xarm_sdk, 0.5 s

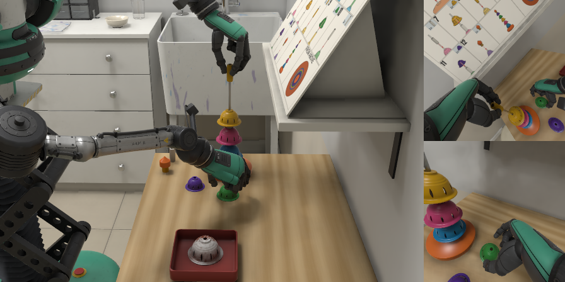R 587 -109 39, 0 43 -90, 100 0 0, 35, tips 15 12 125, 15 82 125, 6 43 74, -10 40 66, -21 39 60. L 587 5 288, 0 -1 -100, -96 27 -1, 8, tips 15 -34 124, 23 -56 126, 5 -57 125, -10 -42 56, -22 -42 51. Base. Camera 590 -1102 653, -4 89 -45, 100 4 -1
right.set_servo_cartesian([586.7, -109.0, 38.6, -179.8, -25.6, 89.9])
right.set_gripper_position(312)
right.move_thumb(15.0, 12.3, 124.6)
right.move_index(14.9, 81.8, 124.9)
right.move_middle(6.2, 43.3, 74.3)
right.move_ring(-9.7, 40.1, 66.4)
right.move_little(-21.2, 39.3, 59.9)
left.set_servo_cartesian([587.4, 5.4, 287.7, -179.7, -0.5, -105.5])
left.set_gripper_position(66)
left.move_thumb(14.6, -34.0, 124.3)
left.move_index(23.4, -55.5, 125.8)
left.move_middle(5.5, -57.5, 125.5)
left.move_ring(-10.0, -42.2, 56.0)
left.move_little(-21.7, -41.7, 50.6)
base.move(0.0, 0.0, 0.0)

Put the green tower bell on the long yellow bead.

right.set_servo_cartesian([586.5, -109.5, 16.6, -179.8, -25.5, 89.8])
right.set_gripper_position(236)
right.move_thumb(15.0, 18.3, 124.6)
right.move_index(14.8, 76.8, 125.9)
right.move_middle(6.3, 43.3, 74.9)
right.move_ring(-9.7, 40.2, 66.7)
right.move_little(-21.4, 39.5, 59.3)
left.set_servo_cartesian([587.1, 7.2, 235.3, -179.5, -17.1, -105.6])
left.set_gripper_position(0)
left.move_thumb(14.6, -42.0, 122.3)
left.move_index(22.5, -49.9, 123.4)
left.move_middle(6.5, -54.5, 124.5)
left.move_ring(-10.0, -43.2, 56.0)
left.move_little(-21.2, -41.3, 51.4)
base.move(0.0, 0.1, 0.0)
